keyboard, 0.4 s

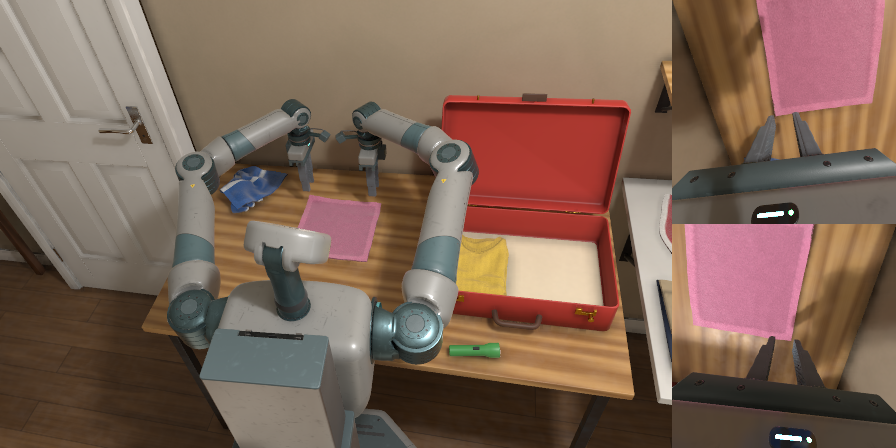R -20 1204 1306, -1 100 -5, 22 5 97, 33. L -227 1204 1354, -1 100 -5, -22 -5 -97, 33. Base. Camera 2050, -8 72 69, 99 11 0

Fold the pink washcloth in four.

R> f30 s2 i2 x3 L> d1 f30 s1 i2 x3
